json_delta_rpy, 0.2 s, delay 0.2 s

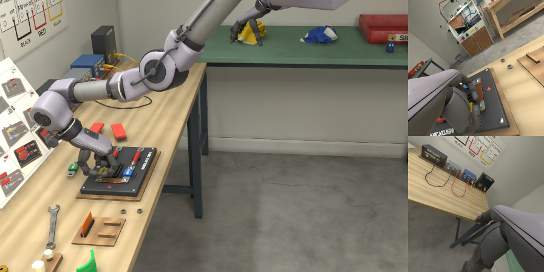R 408 -474 183, 0 0 -100, 100 0 0, 96, tips 15 -12 123, 26 105 124, 5 106 125, -16 106 122, -40 102 103. L 425 374 36, 0 0 -100, 79 62 0, 2, tips 15 -33 107, 22 -56 109, 5 -44 63, -12 -43 56, -28 -40 52. Base. Camera -372 1160 704, 46 -76 -46, -86 -50 -3

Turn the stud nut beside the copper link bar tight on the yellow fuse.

{"left": {"position": {"x": 1.1, "y": 1.3, "z": -0.2}, "rotation": {"roll": 0.1, "pitch": -0.1, "yaw": 25.0}, "grip": 0.06, "index": {"index_x": 0.1, "index_y": -1.6, "index_z": 0.1}, "middle": {"middle_x": 0.0, "middle_y": 1.0, "middle_z": 6.1}, "ring": {"ring_x": -0.1, "ring_y": 1.0, "ring_z": 5.1}, "little": {"little_x": 0.0, "little_y": 1.0, "little_z": 3.5}}}
